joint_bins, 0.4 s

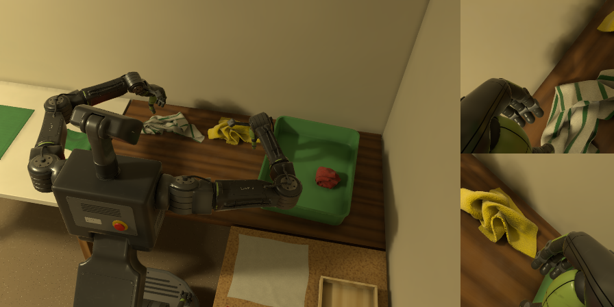R joints 68 74 -64 104 69 -61 26, 514 -376 907, 1 0 -100, 100 9 1, 42, tips 15 18 124, 21 75 125, 4 75 125, -13 76 121, -28 78 109. L joints 86 22 -86 71 66 -59 33, 641 56 894, 0 1 -100, -93 36 1, 36, tips 15 -22 124, 21 -72 125, 4 -72 125, -12 -73 121, -27 -74 109. Torso joints 349. Base. Camera -832 -498 2248, 68 11 -72, 18 -98 2

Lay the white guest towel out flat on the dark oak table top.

139 85 116 141 99 108 165 111 128 128 128 128 128 128 128 128 128 128 128 128 128 128 128 125 114 129 105 130 134 117 95 128 128 128 128 128 128 128 128 128 128 128 128 128 128 128 128 128 128 128
